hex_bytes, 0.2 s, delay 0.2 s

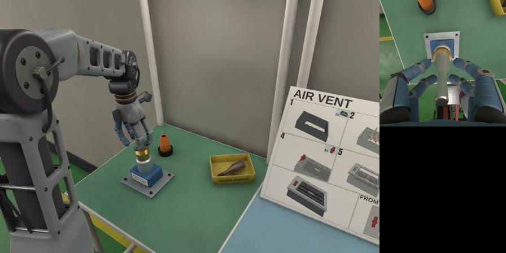R -199 505 688, 0 100 0, 80 0 -60, 43, tips 19 -30 146, 18 29 146, -18 20 144, -18 -20 145. Camera 684, -3 55 83, 100 6 0

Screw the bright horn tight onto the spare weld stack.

81B8668018157FA248ACA8008008008008008008008008008007F0804
